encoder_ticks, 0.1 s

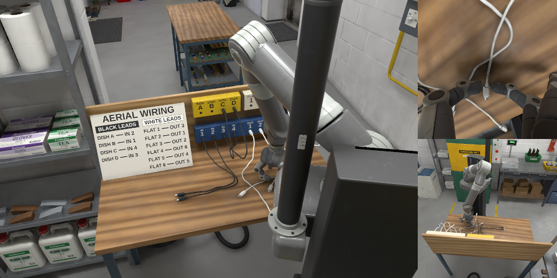R joints -60 54 -33 127 74 31 56, 406 183 23, 0 0 -100, -27 -96 0, 17, tips 0 -21 158, 30 124 157, 0 19 161, -30 125 157. Torso joints 883. Base. Camera -557 218 944, 78 18 -59, 20 -98 -4
1367,2663,1670,3494,2890,2396,2685,17,0,-21,158,30,124,157,0,19,161,-30,125,157,883,0,0,2048

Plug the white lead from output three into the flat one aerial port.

1383,2682,1690,3485,2932,2384,2653,17,0,-21,158,30,125,157,0,19,161,-30,125,156,883,0,0,2048
